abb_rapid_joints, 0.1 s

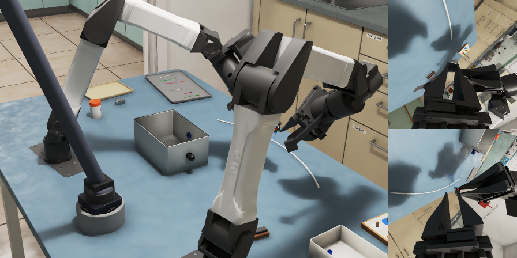R joints 4 14 98 48 38 -7, 407 -147 136, 16 80 -58, -42 58 69, 21. L joints 38 24 90 27 55 -102, 440 -81 125, 5 -77 -63, 42 -56 72, 16. Camera -482 -844 694, 59 67 -45, 76 -65 1
T_ROB_R: MoveAbsJ [3.5,14.3,98.1,47.7,37.9,-7.2], vmax, fine, tool0;
T_ROB_R: g_MoveTo 21.3;
T_ROB_L: MoveAbsJ [38.4,23.9,89.7,26.8,55.1,-102.2], vmax, fine, tool0;
T_ROB_L: g_MoveTo 16.2;

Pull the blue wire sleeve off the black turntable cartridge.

T_ROB_R: MoveAbsJ [6.1,14.4,100.3,42.8,39.1,-2.4], vmax, fine, tool0;
T_ROB_L: g_MoveTo 14.1;
